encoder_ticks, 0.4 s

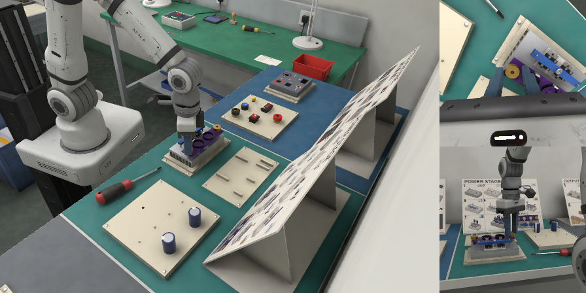R joints 0 9 124 0 47 155, 454 1 79, -1 0 -100, -43 90 0, 31. Torso joints 418. Camera 790 -610 671, -28 71 -65, 92 39 3
2045,2150,3461,2046,2586,3812,31,418

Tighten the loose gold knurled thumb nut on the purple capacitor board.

2046,2146,3461,2049,2588,3224,31,418
